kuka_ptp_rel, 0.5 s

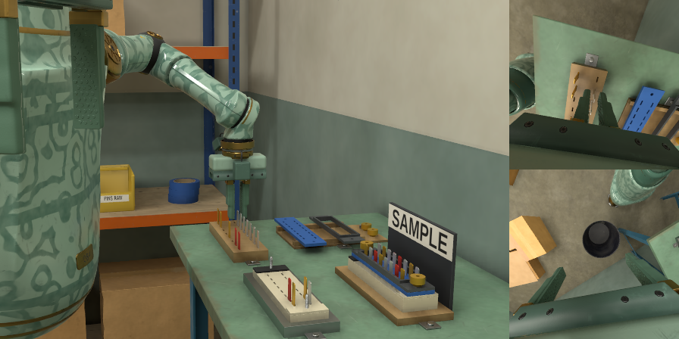R joints 19 136 -15 106 162 -94 29, 341 -482 337, 0 0 -100, 0 100 0, 110. L joints 32 95 -50 128 100 -80 -7, 311 418 49, 0 0 -100, 92 39 0, 16. Torso joints 322. Base. Camera 528 -878 384, -14 97 -18, 99 14 1

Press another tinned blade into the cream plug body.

L: PTP_REL {A1 0.05, A2 -0.01, A3 0.05, A4 -0.05, A5 0.19, A6 -0.13, A7 -0.04}
L: GRIP(0.0)
